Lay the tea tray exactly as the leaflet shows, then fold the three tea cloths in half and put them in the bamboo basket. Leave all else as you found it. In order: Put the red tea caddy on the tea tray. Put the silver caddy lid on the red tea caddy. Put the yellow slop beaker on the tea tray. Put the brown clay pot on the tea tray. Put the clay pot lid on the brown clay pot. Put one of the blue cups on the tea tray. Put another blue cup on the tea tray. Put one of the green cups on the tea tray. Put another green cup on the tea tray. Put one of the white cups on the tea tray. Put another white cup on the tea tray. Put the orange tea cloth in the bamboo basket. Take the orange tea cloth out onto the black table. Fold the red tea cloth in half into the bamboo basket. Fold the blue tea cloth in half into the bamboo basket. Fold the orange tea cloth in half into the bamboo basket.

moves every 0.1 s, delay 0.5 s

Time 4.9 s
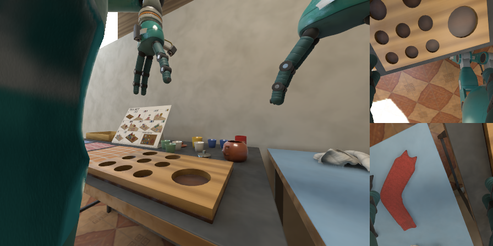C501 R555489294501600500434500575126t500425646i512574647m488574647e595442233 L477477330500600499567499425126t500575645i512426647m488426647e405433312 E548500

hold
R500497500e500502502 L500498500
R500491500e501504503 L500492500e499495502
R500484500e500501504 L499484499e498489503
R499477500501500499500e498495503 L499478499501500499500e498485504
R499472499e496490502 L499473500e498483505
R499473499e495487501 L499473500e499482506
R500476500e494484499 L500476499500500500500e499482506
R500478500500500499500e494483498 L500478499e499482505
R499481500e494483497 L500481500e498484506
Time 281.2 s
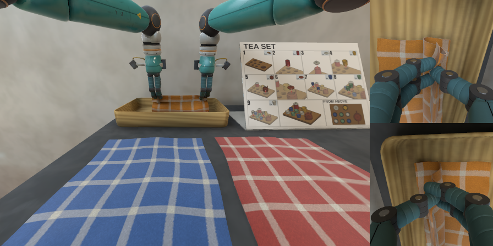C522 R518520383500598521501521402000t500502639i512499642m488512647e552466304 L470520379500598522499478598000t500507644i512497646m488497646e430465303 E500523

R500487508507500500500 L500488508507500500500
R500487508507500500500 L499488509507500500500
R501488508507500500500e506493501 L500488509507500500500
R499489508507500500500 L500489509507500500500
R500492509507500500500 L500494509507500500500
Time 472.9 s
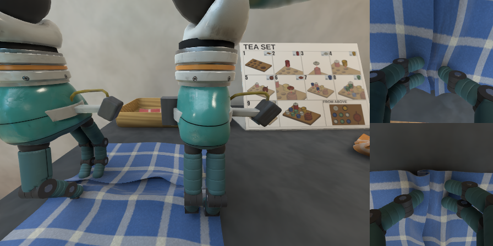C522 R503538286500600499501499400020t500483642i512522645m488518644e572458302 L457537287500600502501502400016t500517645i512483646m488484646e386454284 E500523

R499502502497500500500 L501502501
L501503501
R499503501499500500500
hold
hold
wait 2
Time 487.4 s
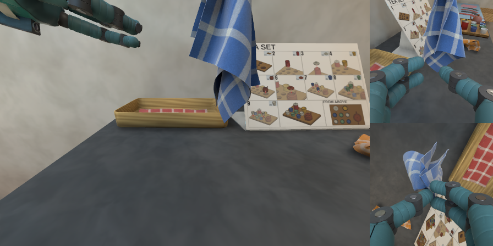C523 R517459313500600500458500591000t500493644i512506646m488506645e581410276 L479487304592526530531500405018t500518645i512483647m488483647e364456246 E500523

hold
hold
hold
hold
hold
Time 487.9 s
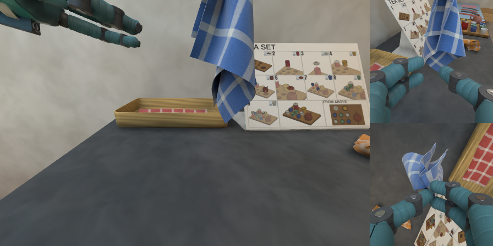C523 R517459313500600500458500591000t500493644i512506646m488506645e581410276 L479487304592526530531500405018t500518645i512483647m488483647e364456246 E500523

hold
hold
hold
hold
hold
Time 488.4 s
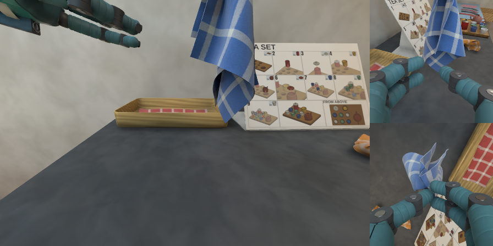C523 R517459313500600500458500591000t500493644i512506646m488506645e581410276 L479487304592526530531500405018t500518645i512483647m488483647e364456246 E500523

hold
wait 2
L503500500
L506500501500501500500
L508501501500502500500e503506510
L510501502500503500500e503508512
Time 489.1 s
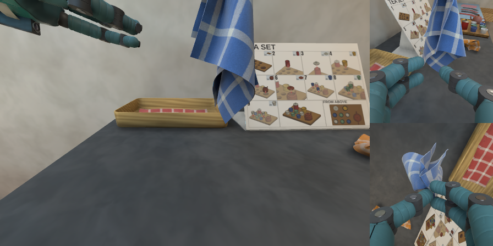C523 R517459313500600500458500591000t500493644i512506646m488506645e581410276 L479487304592526530531500405018t500518645i512483647m488483647e364456246 E500523

L513501502500503500500e505506515
L515500503500503500500e506504517
L517500503500503500500e508501519
L518501503500504501500e509501520
L518501503500503501500e511501520
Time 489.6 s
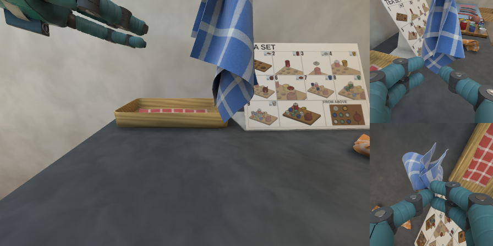C523 R517459313500600500458500591000t500493644i512506646m488506645e581410276 L483488305593526527528500404018t500518645i512483647m488483647e365458250 E500523

L517503503500502500500e511499519
L517504504
L516504504
R500498499 L515502503
L513503502
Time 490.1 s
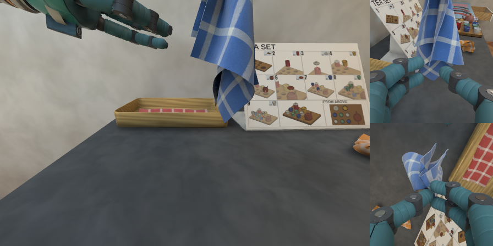C523 R517459313500600500458500591000t500493644i512506646m488506645e581409276 L492488306594526521522500402018t500518645i512483647m488483647e371459261 E500523

R500500500 L511503502
L510503503
L508503503
L507502502
L505501501
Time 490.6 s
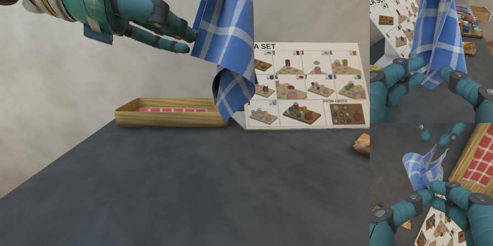C522 R515455315500600500457500590000t500493644i512506646m488506645e579406278 L499486309594526521521500402018t500518645i512483647m488483647e375453272 E500523

L504501500
hold
hold
hold
hold
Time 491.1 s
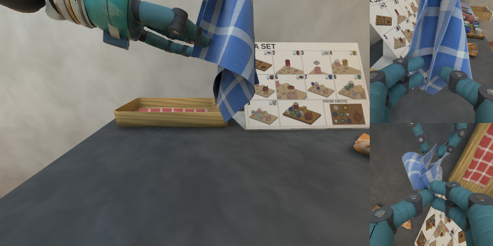C522 R515455315500600500457500590000t500493644i512506646m488506645e579406278 L503487311594526521522500402018t500518645i512483647m488483647e379451276 E500523

Lt500499500i500502500m500502500
Lt500496500i500505500m500506500
Li500505500
Lt500496500i500505500m500506500
Lt500496501i500506500m500506500
Lt500496501i500505500m500506500
Lt500495500i500506500m500506500
Lt500494500i500506500m500506500
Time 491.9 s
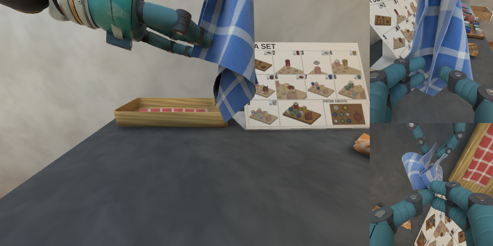C522 R515455315500600500457500590000t500493644i512506646m488506645e579406278 L504487311594526521522500402012t500516645i512486647m488487647e379451277 E500523

Lt500494500i500506500m500506500
Lt500493499i500506499m500506499
Lt500495498i500504498m500505498
Lt500490496i500508497m500509496
Lt500486493i500511495m500513494
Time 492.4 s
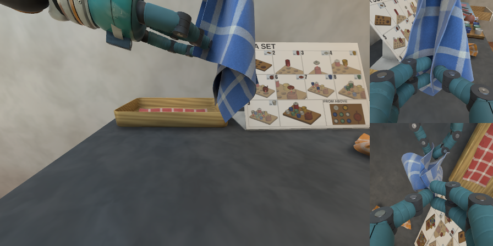C522 R515455315500600500457500590000t500493644i512506646m488506645e579406278 L504487311594526521522500402000t500510646i512493647m488494647e379451277 E500523

Lt500485493i500511495m500513494
Li500511495
hold
hold
hold
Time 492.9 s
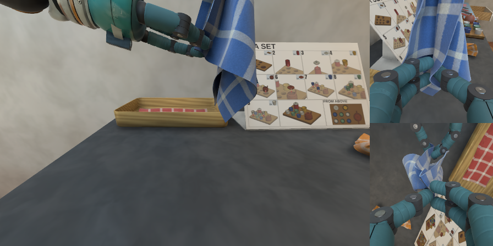C522 R515455315500600500457500590000t500493644i512506646m488506645e579406278 L504487311594526521522500402000t500510647i512495648m488495648e379451277 E500523

hold
hold
hold
L499497500500501501500
L497494501499501502500
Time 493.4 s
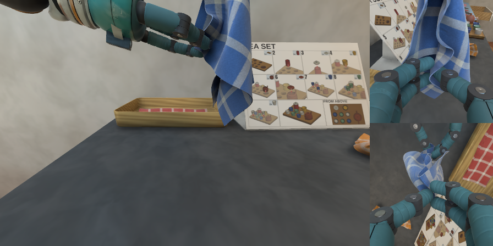C522 R515455315500600500457500590000t500493644i512506646m488506645e579406278 L504487311594526521522500402000t500509647i512495647m488495648e379451277 E500523

L495491501499501503500
L494489501499501505500
L492487501499501506500
L491484502499502506500
L491484502499502506500
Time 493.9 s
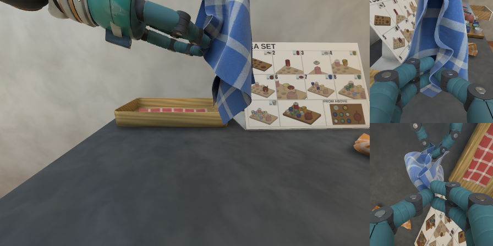C522 R515455315500600500457500590000t500493644i512506646m488506645e579406278 L503486311594528520521500402000t500509647i512495647m488495648e379450276 E500523

L491484502499502506500
L492485501499502507500
L492485502499501506500e501482492
L493487501499501505500
L495489501499501504500
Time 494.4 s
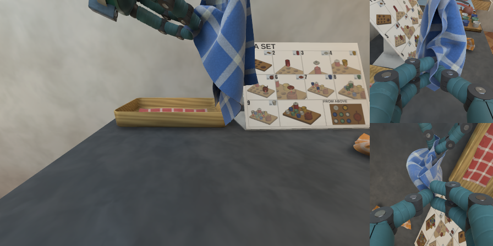C522 R515455315500600500457500590000t500493644i512506646m488506645e579406278 L498479312591538517518500402000t500509647i512496647m488495648e378440272 E500523

L496493501499501504500
L497494501
L498496501500500501500
hold
hold
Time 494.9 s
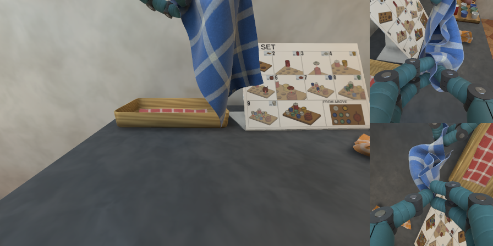C523 R517459313500600500458500591000t500493644i512506646m488506645e581410276 L496475310587547513515500401000t500509647i512496647m488495648e381436267 E500523

hold
hold
hold
hold
hold
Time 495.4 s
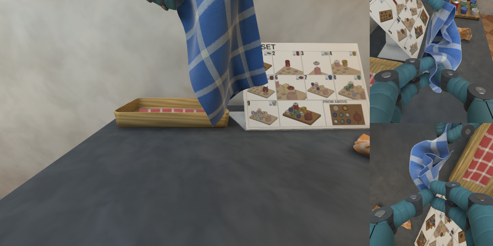C522 R515456315500600500457500590000t500493644i512506646m488506645e579406278 L493470312586550513515500401000t500509647i512496647m488495648e379431267 E500523

hold
hold
hold
hold
hold
hold
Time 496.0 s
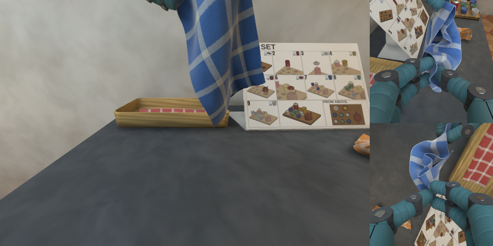C522 R515456315500600500457500590000t500493644i512506646m488506645e579406278 L493470312586550513515500401000t500509647i512496647m488495648e379431267 E500523

hold
Rt500504498i500497498m500498499
Rt500497500i500504500m500504500
Rt500490502i500510501m500510501
Rt500488502i500511501m500512501
Rt500490501i500509501
Rt500495501m500505501
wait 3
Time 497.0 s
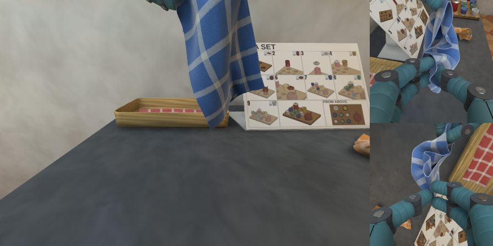C522 R515456315500600500457500590006t500488644i512511646m488511645e579406278 L493470312586550513515500401000t500509647i512496647m488495648e379431267 E500523

hold
hold
hold
R503500500 L499498500499501503500
R506500500 L497495500499501505500
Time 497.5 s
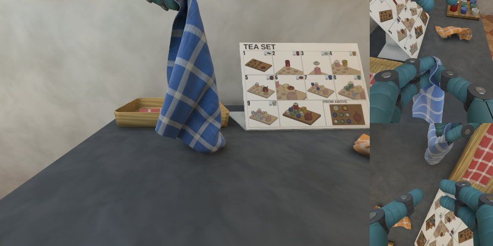C522 R515456315500600500457500590020t500481646i512518646m488518647e579406278 L493470312586550513515500401000t500509647i512496647m488495648e379431267 E500523

R508500500 L497494501499501506500
R507500500 L497493501499501506500
R507500500 L497493500499501506500
R507500500499500500500 L497492500499501507500
R507500500499500501500 L497491501499501508500
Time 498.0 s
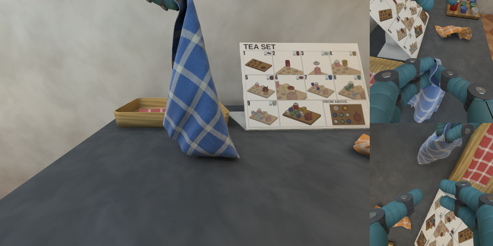C522 R516456315500600500457500590020t500481646i512518646m488518647e580406278 L493469312585552512514500401000t500509647i512496647m488495648e379430267 E500523

R507500500499501502500 L496491501499501508500
R506500499498502504500 L496491501499501508500
R506500499497503505500 L495490501499502509500
R506500499497503506500 L495490501499502510500
R506501499497503507500 L496490500499501510500
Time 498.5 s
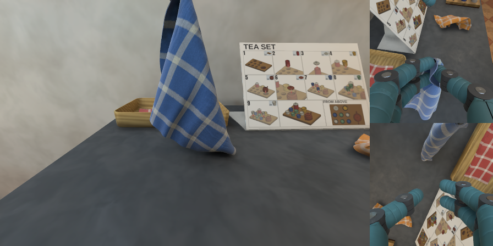C522 R520456315500600499457500590020t500481646i512518646m488518647e584407277 L491466313578562509512499401000t500509647i512496647m488495648e382425267 E500523

R506502499497504507500 L496489500499501509500e512485500
R505503498497504508500 L495489501499501510500
R504504498497504508500 L495489501500501510500
R504506499497504509500e515506494 L496490501500502510500
R504508499497505509500 L495490501499502510500
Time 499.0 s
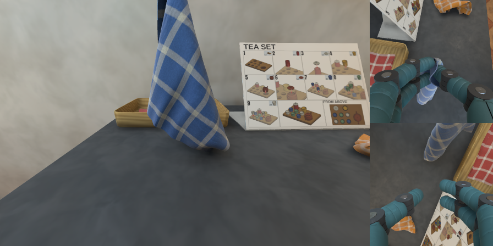C522 R523456314490599495461501592020t500481646i512518646m488518647e590410276 L488461313566575506510500400000t500509647i512496647m488495648e387419268 E500523

R504508498497505509500 L495489501499501510500
R503510498497505510500 L495489501499501511500
R503511498497505510500 L495489501499501511500e513496507
R503512498497505510500 L496490501500501510500
R501513498498505511500 L496491501500501510500e513497507
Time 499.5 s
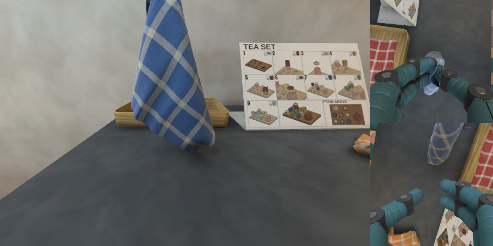C522 R525458314474596491469500595020t500481646i512518646m488518647e599414273 L485455314551586504507500400000t500509647i512496647m488495648e394412269 E500523

R501513498498505511500 L496490500500502510500e514497507
R501514498498505511500 L496491501499502509500e514496506
R500515498498505511500 L496491501499501509500
R499515497498505511500 L496491501500501509500
R499515497499505511500 L496492500500501508500
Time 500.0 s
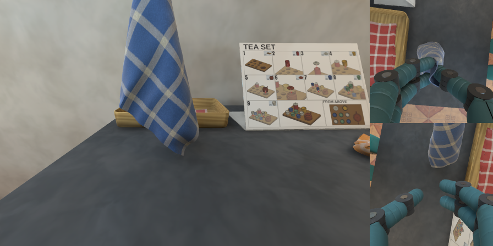C523 R528468311456589490479501598020t500481646i512518646m488518647e611425267 L484453312533594502505500400000t500509647i512496647m488495648e404413271 E500523

R499515498499506512500 L496492500500501508500
R498516498499506512500 L496492501500501508500
R498516497499505511500 L497493501500501507500
R497515497499505511500 L497494500500501506500
R496514498500505511500 L497494500500501506500
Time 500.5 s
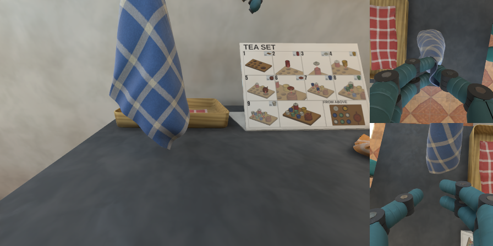C523 R528476309437577492488500599020t500481646i512518646m488518647e619433262 L481448313516599500502500400000t500509647i512496647m488495648e411410273 E500523

R496514498500505510500 L498496500500500504500
R496514497500505510500 L500498500500500503500
R495514497500504510500 L499499501
R494513498501504510500
R494512498501504509500e505514498 L500500500
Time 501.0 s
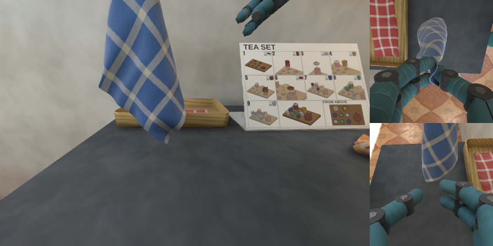C523 R526484308421562498498501600020t500481646i512518646m488518647e626440257 L479444313503600500500500400000t500509647i512496647m488495648e417407273 E500523

R494511498501504508500e506518498
R494510497501504508500e505521499
R494508498501504508500e507525498
R493507498501503508500e505526500
R493506498500503507500e503524499
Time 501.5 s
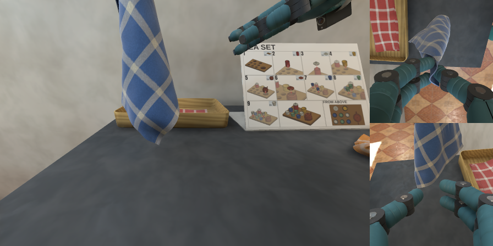C523 R523491307411546506507500600020t500481646i512518646m488518647e629447255 L479443313499600500500500400000t500509647i512496647m488495648e419406273 E500523

R493505498500503506500e503522499
R494502499501503505500e502518499
R496502499
R499500500500500501500
R500499500500500501500
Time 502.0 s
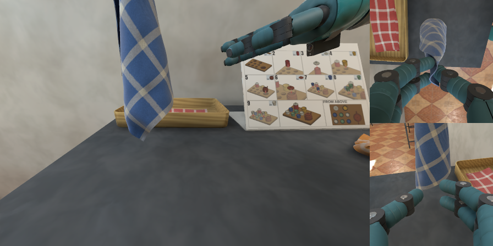C522 R517492308406532512513500599020t500481646i512518646m488518647e630456257 L477440315499600500500500400000t500509647i512496647m488495648e417403275 E500523

R500501500
hold
hold
hold
hold
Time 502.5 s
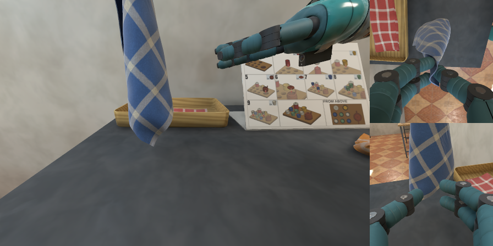C522 R515492307405526516516500599020t500481646i512518646m488518647e630461257 L476439315499600500500500400000t500509647i512496647m488495648e417403275 E500523

hold
hold
hold
hold
hold
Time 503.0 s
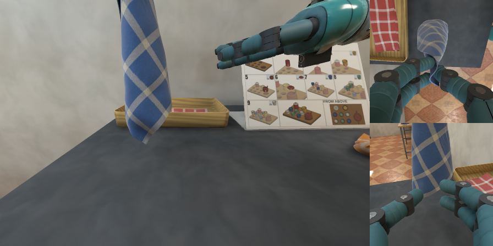C522 R515492307405526516516500599020t500481646i512518646m488518647e630461257 L476439315499600500500500400000t500509647i512496647m488495648e417403275 E500523

hold
hold
hold
hold
hold
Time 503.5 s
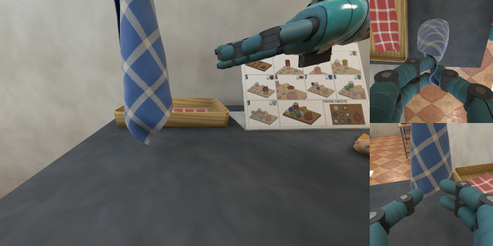C522 R515492307405526516516500599020t500481646i512518646m488518647e630461257 L476439315499600500500500400000t500509647i512496647m488495648e417403275 E500523

hold
hold
hold
hold
hold
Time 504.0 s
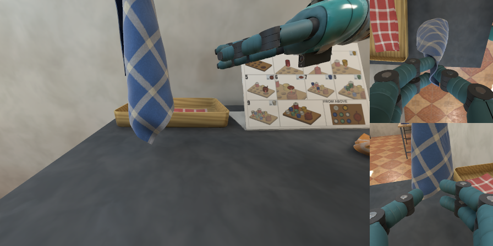C522 R515492307405526516516500599020t500481646i512518646m488518647e630461257 L476439315499600500500500400000t500509647i512496647m488495648e417403275 E500523

hold
hold
hold
hold
hold
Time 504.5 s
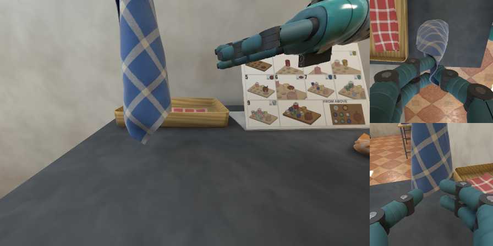C522 R515492307405526516516500599020t500481646i512518646m488518647e630461257 L476439315499600500500500400000t500509647i512496647m488495648e417403275 E500523

hold
hold
hold
hold
hold
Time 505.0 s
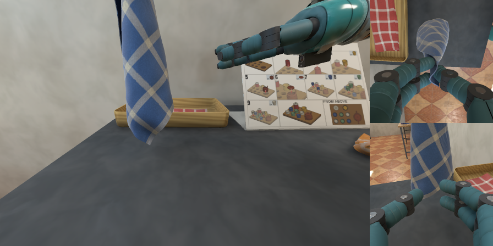C522 R515492307405526516516500599020t500481646i512518646m488518647e630461257 L476439315499600500500500400000t500509647i512496647m488495648e417403275 E500523

hold
hold
hold
hold
hold
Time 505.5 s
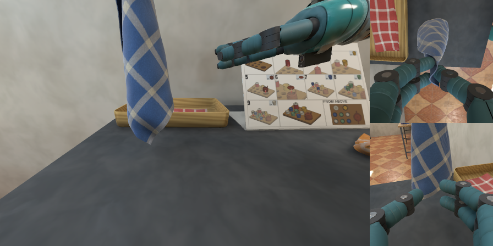C522 R515492307405526516516500599020t500481646i512518646m488518647e630461257 L476439315499600500500500400000t500509647i512496647m488495648e417403275 E500523

hold
hold
L500500500500498499500
L500500500500496499500
L500500500500494499500
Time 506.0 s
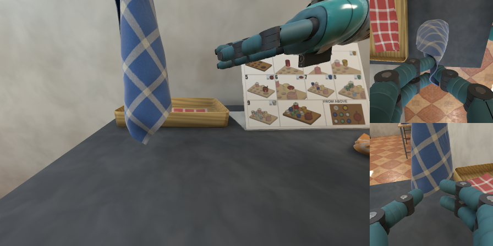C522 R515492307405526516516500599020t500481646i512518646m488518647e630461257 L476439315499600500500500400000t500509647i512496647m488495648e417403275 E500523

L500500500500493500500
L500499500500493500500e501496497
L500499500500492500500
L500499500500491500500
L501500500499490500500
L501500500500489500500
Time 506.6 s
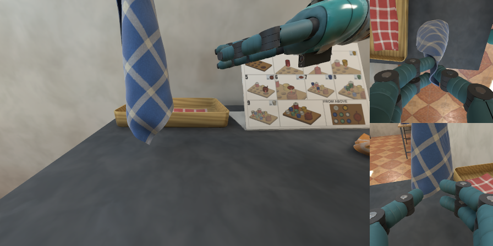C522 R515492307405526516516500599020t500481646i512518646m488518647e630461257 L477439315501600500507500400000t500509647i512496647m488495648e416403275 E500523

L500500500500489500500
L500499500500488500500
L500499500500487500500
L501500500500487500500e502495496
L501500500500486500500
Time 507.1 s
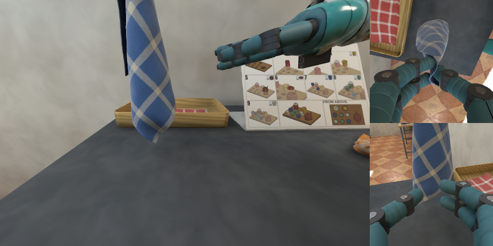C523 R517496306405526516517500599020t500481646i512518646m488518647e632465254 L479443313500600500524499403000t500509647i512496647m488495648e419405272 E500523

L501499499500485500500
L500500500500485500500
L500499500500484500500
L500499500500484500500e500503502
L501499500500484500500
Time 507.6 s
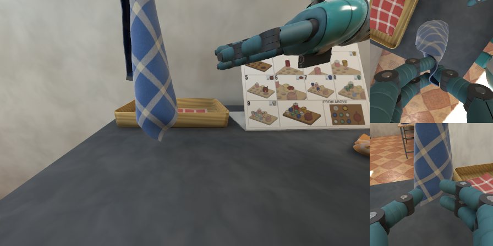C523 R517496306405526516517500599020t500481646i512518646m488518647e632465254 L479443313500600500547500412000t500509647i512496647m488496648e420403270 E500523

L500500501499483500500
L501499500500483500500
L501500500500482500500
L501499499500482500500e499502502
L500499500500482500500
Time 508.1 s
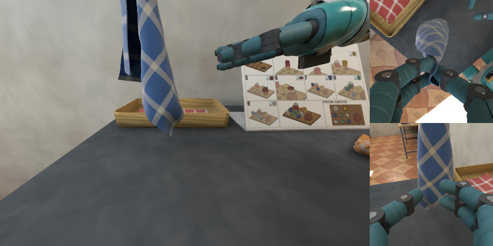C523 R517496305405526516517500599020t500481646i512518646m488518647e632465254 L479443313500600500571500430000t500509647i512496647m488496648e420404270 E500523

L500500500500482500500
L501499500500482500500
L501499500499482500500
L500499500499482500500e499502503
L500500500500482500500
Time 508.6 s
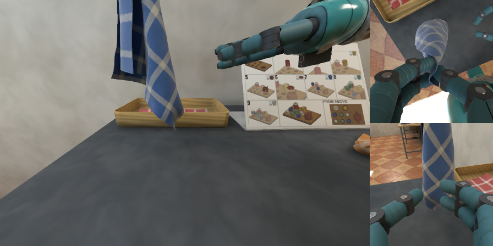C522 R515492307405526516516500599020t500481646i512518646m488518647e630461257 L478438315500600500591500458000t500509647i512496647m488496648e419399272 E500523

L500500500500482500500
L501500500500482500500
L501499500500482500500e501500500
L501499500500482500500e500503502
L500499500500482500500
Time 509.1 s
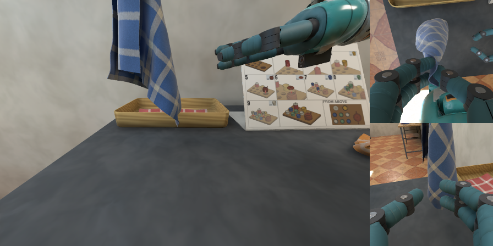C522 R515492307405526516516500599020t500481646i512518646m488518647e630461257 L478438315500600499600500492000t500509647i512496647m488496648e419399272 E500523

L500499500500483500500
L501499500500484500500
L501500500500483500500e500500501
L500500500500483500500
L500500500499484500500e500502502
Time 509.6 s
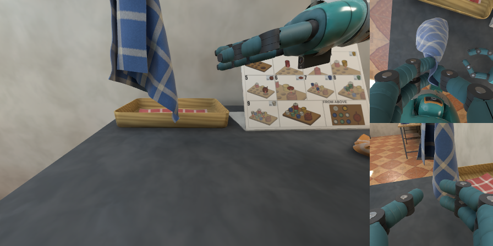C523 R517496306405526516517500599020t500481646i512518646m488518647e632465254 L480442313500600500597500526000t500509647i512496647m488496648e421403270 E500523

L500499500499485500500
L501499500500486500500
L501499500500486500500
L501500500500486500500
L500500500500487500500
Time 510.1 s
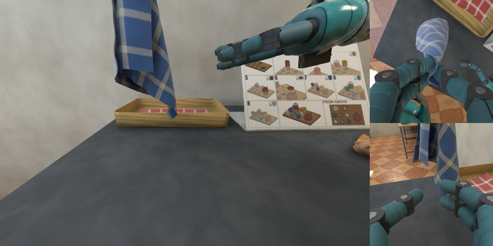C523 R517496306405526516517500599020t500481646i512518646m488518647e632465254 L480441313500600500583500556000t500509647i512496647m488496648e422403270 E500523

L500500500500488500500e499503503
L500499500500488500500
L500499500500489500500
L501499500500490500500
L501500500500491500500
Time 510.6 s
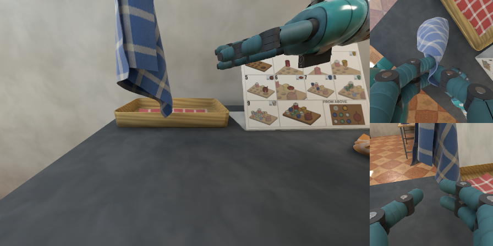C522 R515492307405526516516500599020t500481646i512518646m488518647e630461257 L479437315501600500564500576000t500509647i512496647m488496648e420398271 E500523

L500500500500491500500
L500500500500492500500
L500500500500494500500
L500500500500495500500
L500500500500495500500e500502503
